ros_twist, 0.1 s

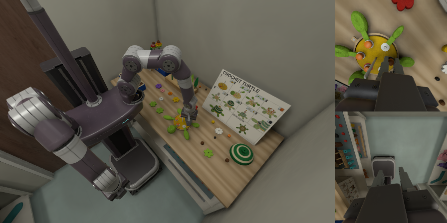R 415 -124 122, 1 0 -100, 18 -98 0, 44. L 307 418 35, -5 10 -99, 87 50 1, 17. Base. Camera 668 -26 876, -49 37 -79, 65 76 -4

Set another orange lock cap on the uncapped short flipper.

right_twist: {linear: {x: 0.000, y: 0.000, z: 0.000}, angular: {x: 0.00, y: 0.00, z: 0.00}}
right_gripper: {position: 0.044}
left_twist: {linear: {x: 0.000, y: 0.000, z: 0.000}, angular: {x: 0.00, y: 0.00, z: 0.00}}
left_gripper: {position: 0.027}
cmd_vel: {linear: {x: 0.000, y: 0.000}, angular: {z: 0.00}}
